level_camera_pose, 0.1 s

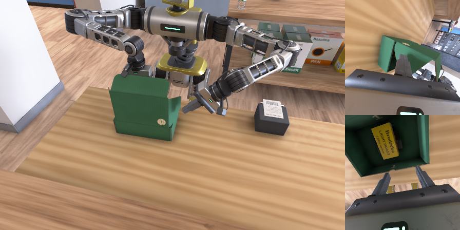R -134 583 773, 5 100 -2, -98 5 20, 69. L 50 544 610, -77 64 6, -64 -77 5, 0. Base. Camera 711, 0 68 73, 100 0 0
R466646443505600498402505520069 L513636402423564506436423505000 B500500500

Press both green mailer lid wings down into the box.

R455643443518598495404519522049 L510631399423564506436423505000
